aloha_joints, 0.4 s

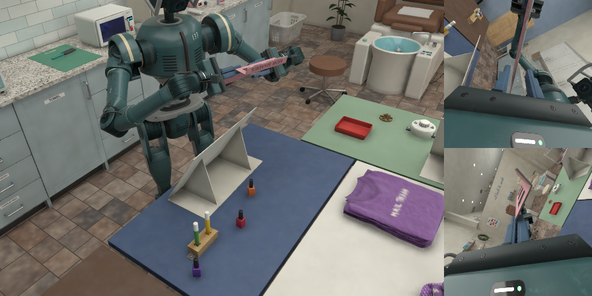R joints 65 29 -39 91 -55 56 6, 500 0 1330, -1 100 0, 62 1 -79, 2. L joints 23 45 -3 116 -50 71 1, 384 152 1245, 0 -100 -3, -63 -2 77, 32. Torso joints 495. Base. Camera 1425 -651 1841, -68 43 -59, 55 84 -2
[0.408, 0.790, -0.047, 2.017, -0.867, 1.244, 0.025, 0.29, 1.126, 0.500, -0.682, 1.585, -0.956, 0.986, 0.100, 0.02, 0.495, 0.000, 0.000, 0.000]

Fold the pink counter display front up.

[0.441, 0.758, -0.114, 2.036, -0.905, 1.195, 0.056, 0.00, 1.126, 0.499, -0.681, 1.585, -0.956, 0.986, 0.100, 0.00, 0.495, 0.000, 0.000, 0.000]
